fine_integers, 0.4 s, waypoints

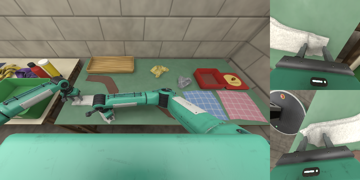R 360 193 17, 0 0 -100, 76 65 0, 56. L 490 473 17, -1 0 -100, -10 99 0, 56. Base. Head 0 54. Camera 127 4 662, 58 0 -81, 0 -100 0
36001,19334,1682,13053,28530,23,5573,48999,47330,1701,1601,-31271,59,5590,0,0,0,22,9485

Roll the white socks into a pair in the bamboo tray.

35979,19297,4464,13062,28545,7,5560,49011,47332,1680,1600,-31275,37,5580,-4,19,2,30,9484
